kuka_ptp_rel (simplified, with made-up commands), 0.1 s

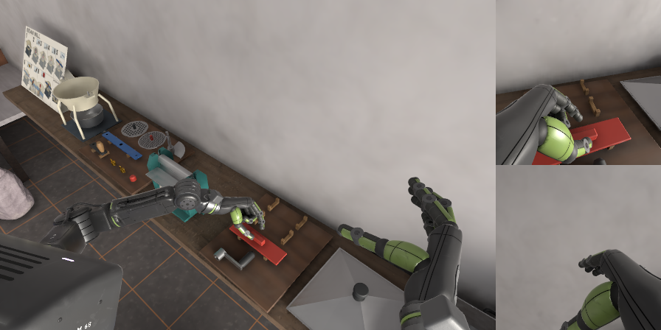R joints 59 45 -4 131 -117 75 -81, 434 -161 487, 38 90 -19, 91 -34 22, 96, tips 15 -12 123, 21 106 124, 4 106 125, -13 107 122, -28 104 102. L joints 34 50 -38 108 61 -49 52, 515 148 70, 0 -65 -76, -100 0 -1, 15, tips 15 -26 125, 16 -68 125, 6 -43 74, -10 -40 66, -22 -40 60. Torso joints 371. Camera 116 -229 837, 52 51 -68, 68 -73 -3

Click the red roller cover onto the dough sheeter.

L: PTP_REL {A1 -0.56, A2 -0.17, A3 -0.15, A4 -0.19, A5 -0.43, A6 0.56, A7 -0.13}
L: SET_thumb({thumb_x -0.1, thumb_y -1.0, thumb_z -0.2})
